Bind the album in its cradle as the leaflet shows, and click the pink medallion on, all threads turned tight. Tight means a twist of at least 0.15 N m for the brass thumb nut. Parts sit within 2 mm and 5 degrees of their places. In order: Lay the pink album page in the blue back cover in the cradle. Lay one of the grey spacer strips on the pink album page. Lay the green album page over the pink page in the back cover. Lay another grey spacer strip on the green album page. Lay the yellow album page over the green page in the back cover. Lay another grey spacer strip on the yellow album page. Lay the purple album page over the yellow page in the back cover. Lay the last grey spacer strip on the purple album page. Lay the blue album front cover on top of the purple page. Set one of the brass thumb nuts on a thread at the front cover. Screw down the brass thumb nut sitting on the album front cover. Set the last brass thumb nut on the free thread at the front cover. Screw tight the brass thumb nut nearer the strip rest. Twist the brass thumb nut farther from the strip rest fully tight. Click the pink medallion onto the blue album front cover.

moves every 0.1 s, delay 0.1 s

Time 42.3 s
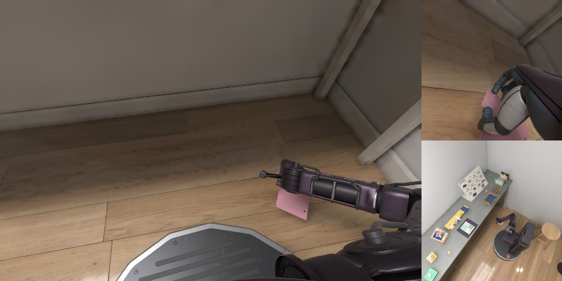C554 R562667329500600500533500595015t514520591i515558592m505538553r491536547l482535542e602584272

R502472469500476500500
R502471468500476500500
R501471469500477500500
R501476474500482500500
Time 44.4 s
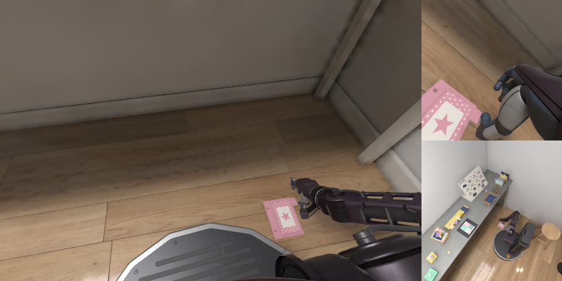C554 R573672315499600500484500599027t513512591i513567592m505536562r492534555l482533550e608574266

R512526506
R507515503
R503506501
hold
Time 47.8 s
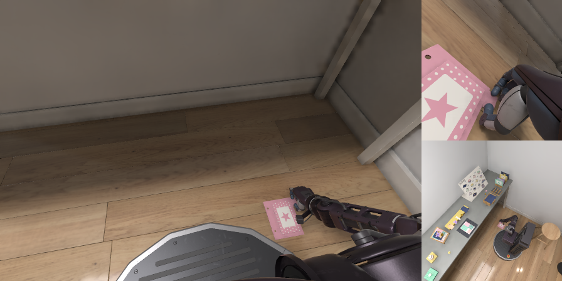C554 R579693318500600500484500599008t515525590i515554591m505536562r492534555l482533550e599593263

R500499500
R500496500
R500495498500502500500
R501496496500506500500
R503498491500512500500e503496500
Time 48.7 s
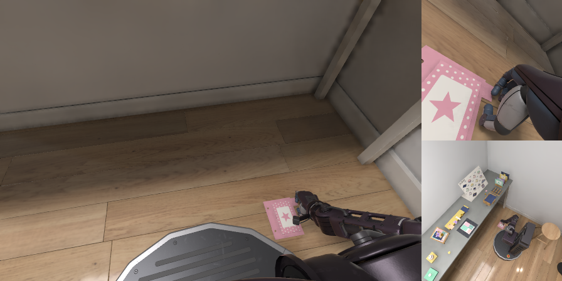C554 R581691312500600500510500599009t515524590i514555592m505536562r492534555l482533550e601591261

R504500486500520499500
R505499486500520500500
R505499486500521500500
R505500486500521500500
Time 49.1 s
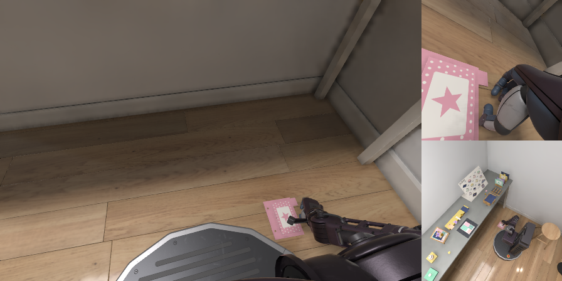C554 R583691306500600500543500590009t515524590i514555592m505536562r492534555l482533550e601592257

R504500485500520500500
R505500486500520500500
R505500486500520500500
R504500486500520499500
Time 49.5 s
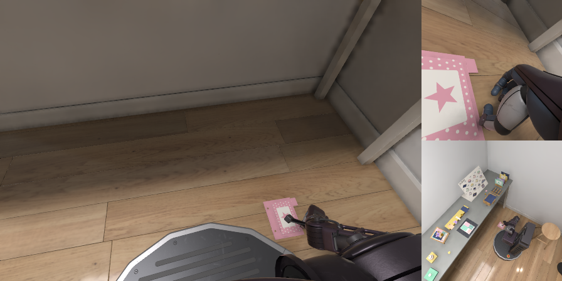C554 R584691301500600500564500577009t515524590i514555592m505536562r492534555l482533550e600594255

R504500485499520499500e497504497
R504500487499519500500
R504500490500516500500
R503501492500511500500
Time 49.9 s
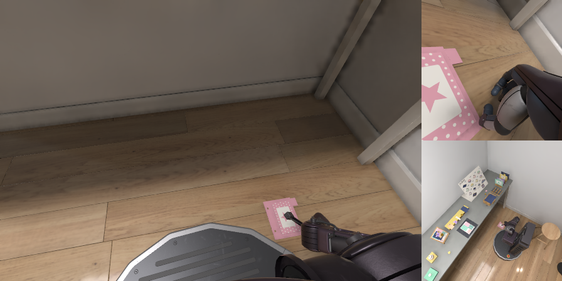C554 R586692295500600500583500556009t515524590i514555592m505536562r492534555l482533550e599596253

R501503496500506500500
R500504499t499489501i499511500
R500503500t499488502
hold
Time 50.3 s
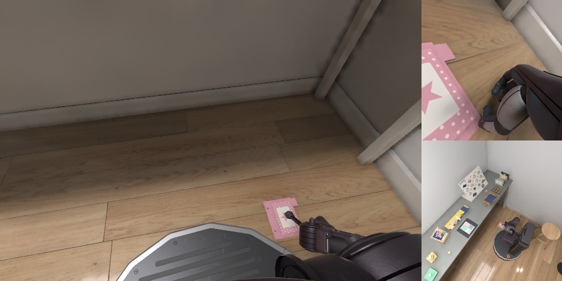C554 R587693293500600500587500549016t514520591i514560592m505536562r492534555l482533550e598597252

Rt499495499
Rt498498499
Rt499499499
hold
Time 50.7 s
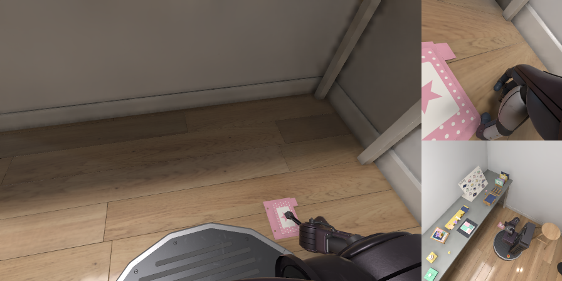C554 R587693293500600500587500549026t513512591i513566592m505536562r492534555l482533550e598598252

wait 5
R499493501500498499500
R499487503500495499500
R497490509500488500500
R495496514500480500500
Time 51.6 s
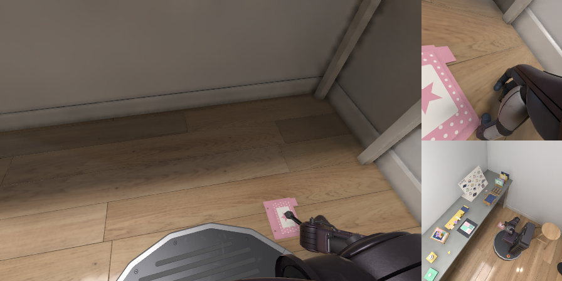C554 R586691294501600500585500552027t512512591i513566592m505536562r492534555l482533550e599596252

R494499518500475500500
R494500518500473500500
R493500519500473500500
R494500518500473500500
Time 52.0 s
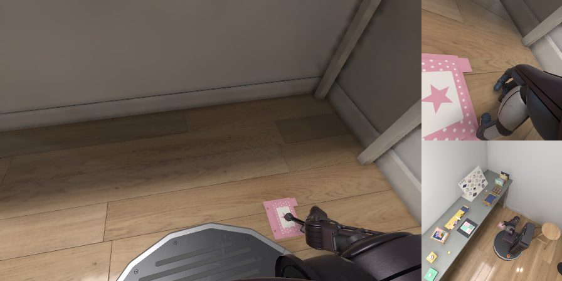C554 R584690300500600500564500577027t513512591i513566592m505536562r492534555l482533550e601593255

R494500519500473500500
R493500518500474500500
R493500518500474501500e501495512
R494499518500473500500
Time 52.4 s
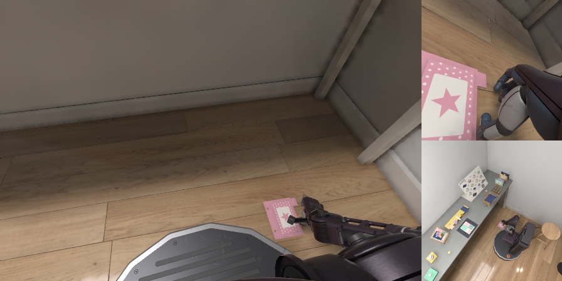C554 R581690308501600500530500595027t513512591i513566592m505536562r492534555l482533550e602591258

R494499518500474500500
R495500517500476500500
R496504513500483500500
R497507508500489500500
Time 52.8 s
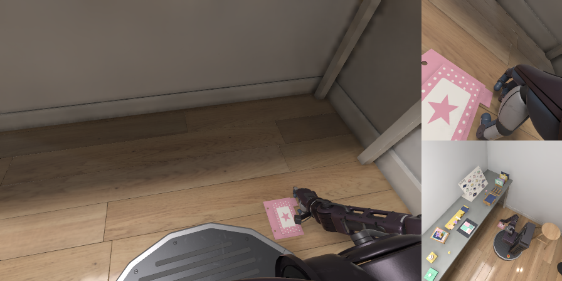C554 R579690315501600500494500600027t513512591i513566592m505536562r492534555l482533550e602590263

R498508503
R500508501
R500507500
R500505500
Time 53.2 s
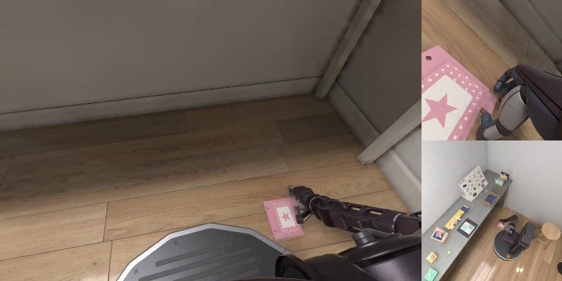C554 R579693318501600500484500599027t513512591i513566592m505536562r492534555l482533550e599593263

R500504499i500501500
Rt501500500
Ri499502501
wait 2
R499502499
R499501499t501504500i500495501
Rt502509501
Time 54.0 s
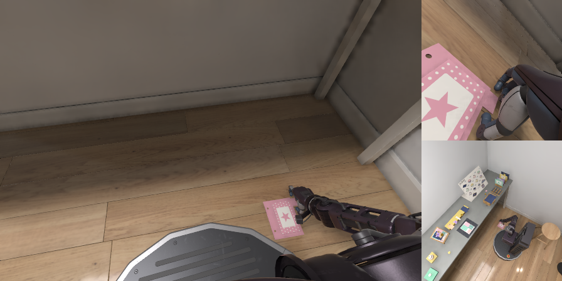C554 R579694318501600500484500599026t513512590i513566591m505536562r492534555l482533550e599594263

Rt500503500i500497500m500500499
Rt500504499i501495499m500500497r500500498l500500498
R500501499t500504498i501494498
Ri501494499m500500497r500500497l501500498
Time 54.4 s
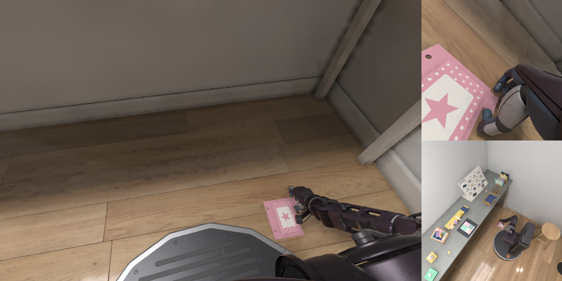C554 R578694318500600500484500599019t513518590i514563591m505536561r492534555l482533549e599594263

Rt501504499i501495499m500500497l501500498
R500500500t501504500i501495500r500500498
Rt501505499m500500497r500500498l500500498
Rt500506499i500494499r500500498l500500498
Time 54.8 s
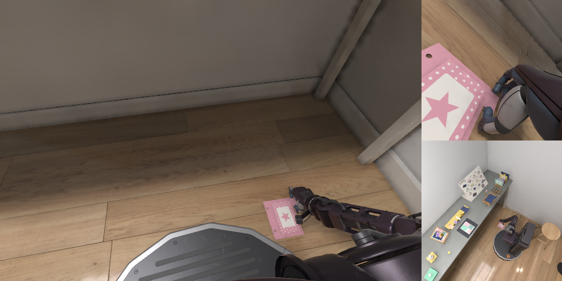C554 R578694318500600500484500599015t514520590i515559590m505536558r492533552l483533547e599594263

Rm500500497r500500498
Rt501507498i501493498r500500498l500500498
Rm500500498r500501498
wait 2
R500498500t501509497i501492497m500501499r500501499l500501499
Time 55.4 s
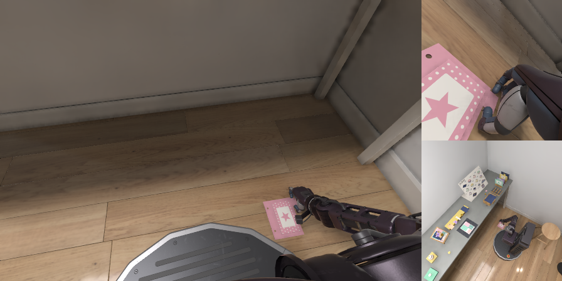C554 R578694318500600500484500599015t514521590i515559591m505536554r492534548l482533544e599594263

R500496500i501491497
R500494500
R500494500t500510497r499501499l500501500
R500494500
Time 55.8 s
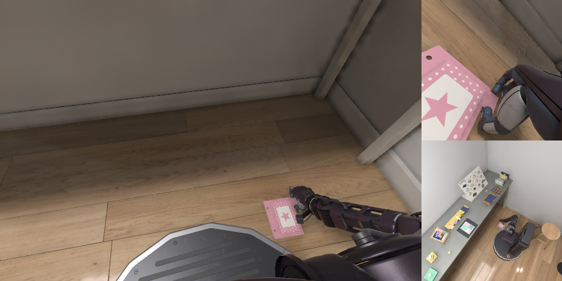C554 R578692318500600500484500599015t514521591i514559591m505537553r492535548l482534543e600592263

R500494500
hold
hold
hold
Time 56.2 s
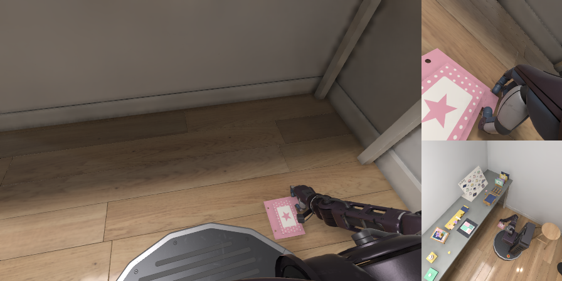C554 R579690317501600500484500599015t514521591i514559591m505537553r491536547l482535543e601590263

hold
R501499496500505500500
R502498492500511500500
R504498489500516500500
R505498487500519500500e502498496
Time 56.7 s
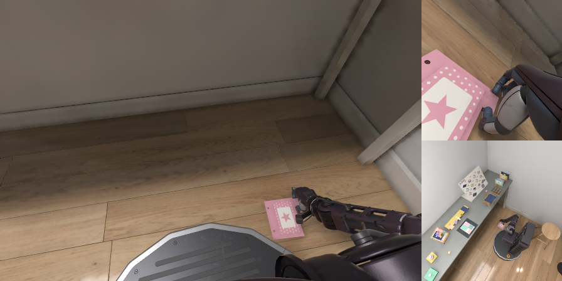C554 R579690315500600500494500600015t513521591i514559591m505537553r491536547l482535543e601590262

R505498486500520500500
R505497486500520500500
R505498486500520500500
R505498486500520500500
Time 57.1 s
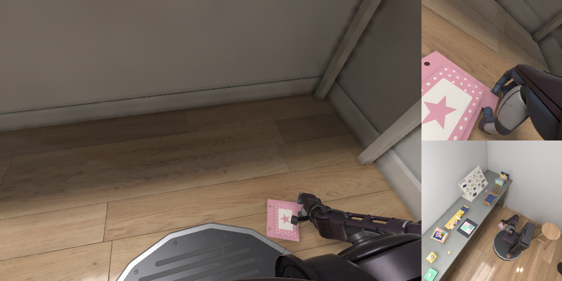C554 R581689310500600500523500597015t513521591i514559591m505537553r491536547l482535543e602590260

R504498486500520500500
R504498486500520500500
R504498486499520500500
R505498486499520500500
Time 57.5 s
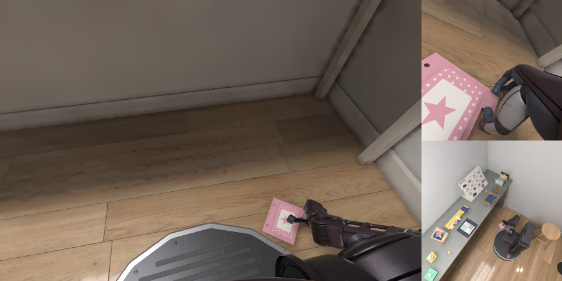C554 R583689304500600500550500587015t513521591i514559591m505537553r491536547l482535543e602590257

R505498486500521499500
R505498486500521499500e499503497
R505497486500520500500
R505497487500519500500
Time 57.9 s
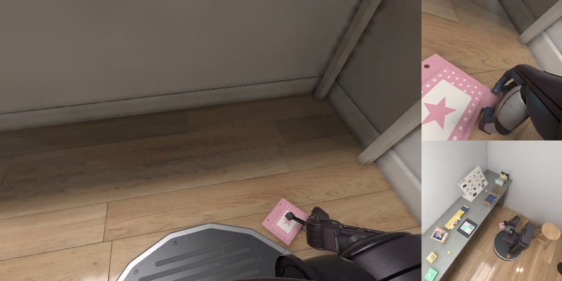C554 R585688298500600500573500568015t513521591i514559591m505537553r491536547l482535543e602592255

R504498488500517500500
R502499491500514500500
R501499495
hold
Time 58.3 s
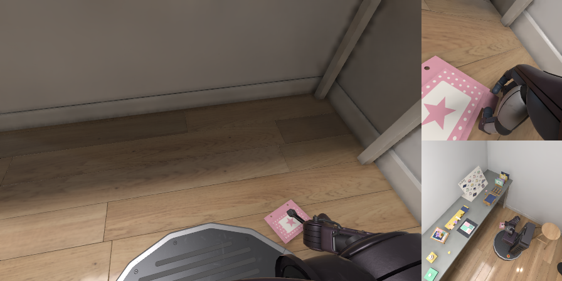C554 R586687293499600500587500550015t513521591i514559591m505537553r491536547l482535543e602593253

hold
hold
R504498503499496499500
R508495505498491498500
R511494506498487497500
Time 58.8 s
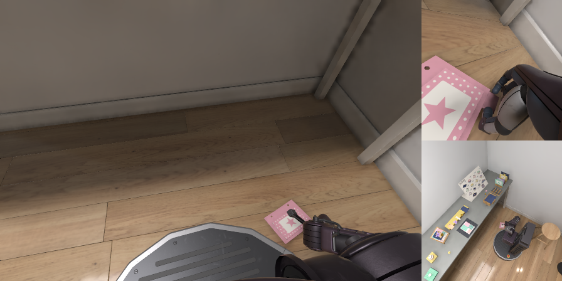C554 R587687293500600500586500551015t513521591i514559591m505537553r491536547l482535543e602592253

R512493506498485497500
R512493507498485497500
R512493507497485497500
R512493506497485497500
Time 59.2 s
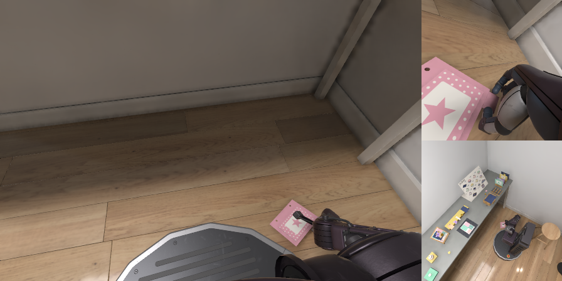C554 R592684296504600497574499567015t513521591i514559591m505537553r491536547l482535543e605587255

R512493507498485498500
R512493507498485498500
R511493506498485497500
R511492506498485496500
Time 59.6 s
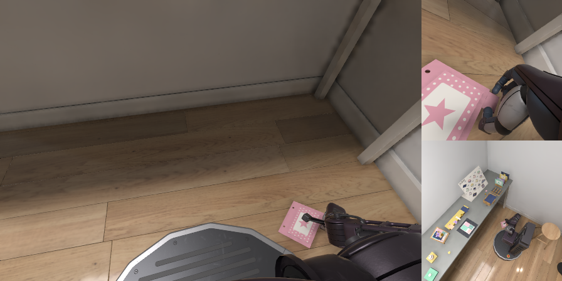C554 R597681299509599495557499582015t513521591i514559591m505537553r491536547l482535543e607581257

R511492506498485495500
R510492507498485495500
R509491507498486495500
R509491507499487494500
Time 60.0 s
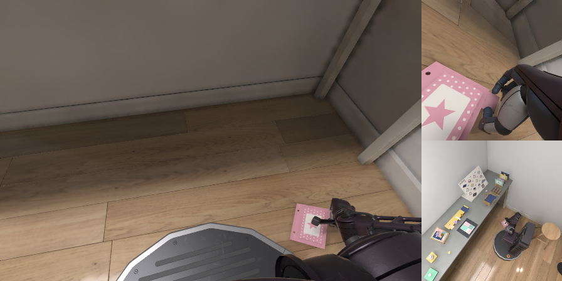C554 R602678301516599494538499593015t513521591i514559591m505537553r491536547l482535543e609576259

R508491507499486493500
R509491506499486493500
R508491506499486493500
R508491506499487493500
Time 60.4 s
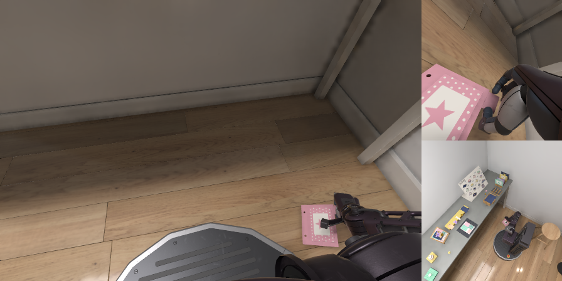C554 R606674304526596497518498598015t513521591i514559591m505537553r491536547l482535543e610572261

R508491507499486493500
R508491507499486493500
R508491506499486494500
R508492506499488494500
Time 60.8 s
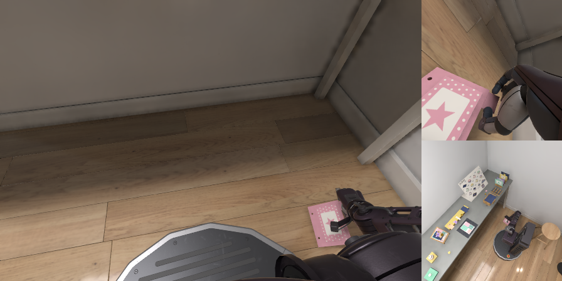C554 R610671307536593502498499600015t513521591i514559591m505537553r491536547l482535543e611568262

R507493505500490495500
R504496503500494497500
R501498501
hold
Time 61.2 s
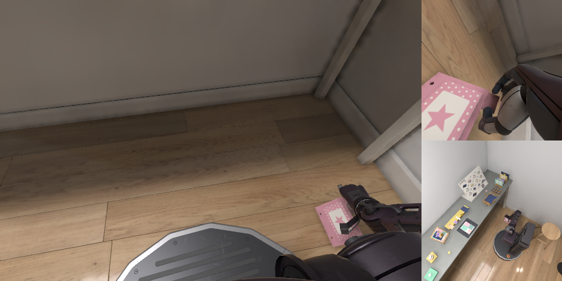C554 R613668309542591507484500599015t513521591i514559591m505537553r491536547l482535543e611565263

hold
hold
R499495500501500495500
R498490499502500490500
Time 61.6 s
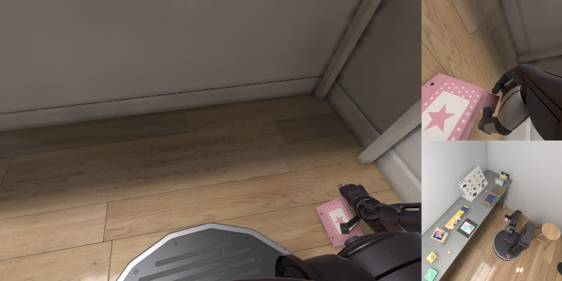C554 R613668309542590507484500599015t513521591i514559591m505537553r491536547l482535543e611565263

R498487499502500487500
R498487500502500486500
R498487500502500486500
R498487499502500486500
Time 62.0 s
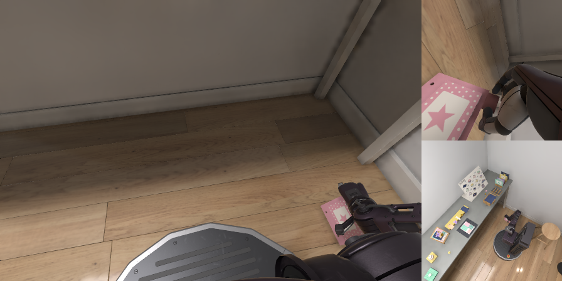C554 R612663309558581509484500599015t513521591i514559591m505537553r491536547l482535543e611564263

R498487499503500486500
R498488499503500486500
R497488500502500486500
R498488500502500486500
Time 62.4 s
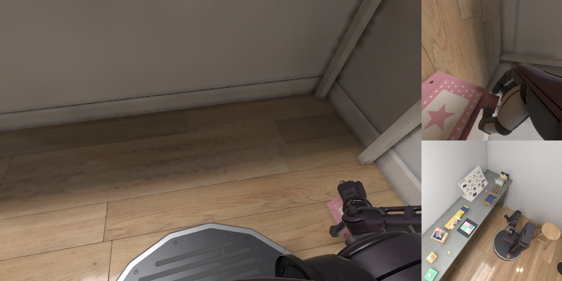C554 R612657309573567512484500599015t513521591i514559591m505537553r491536547l482535543e611566263

R498488500502500487500
R498490500502500489500
R499493500502500493500
R500497500
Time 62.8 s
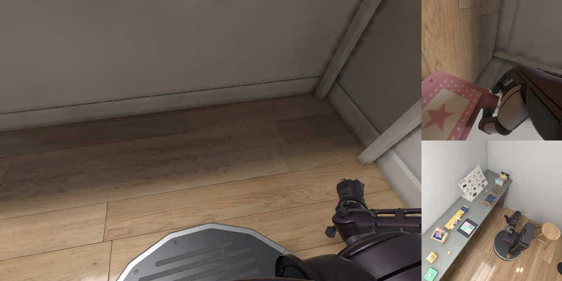C554 R611652309583554514484500599015t513521591i514559591m505537553r491536547l482535543e610569262

hold
hold
hold
hold
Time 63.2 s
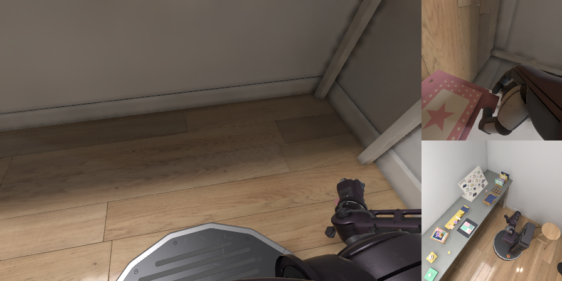C554 R612652309584553514484500599015t513521591i514559591m505537553r491536547l482535543e610570262

R500498500
R500495500e500494502
R500491500e499491502
R500488500e499488501
